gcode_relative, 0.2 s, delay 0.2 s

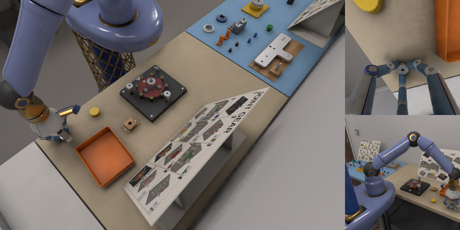R 293 -468 867, 0 1 -100, 62 -78 0, 24, tips 0 -19 147, 17 10 147, -18 11 147. Base. Camera 736 -418 1517, -30 36 -88, 73 68 3

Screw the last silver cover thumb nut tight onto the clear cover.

G91 G1 X0.0 Y0.0 Z0.0 A0.0 B0.0 C0.0 S5.3
M100 (thumb) 0.0 8.3 -3.3
M100 (index) -9.4 -4.5 -6.3
M100 (middle) 9.5 -5.3 -5.3
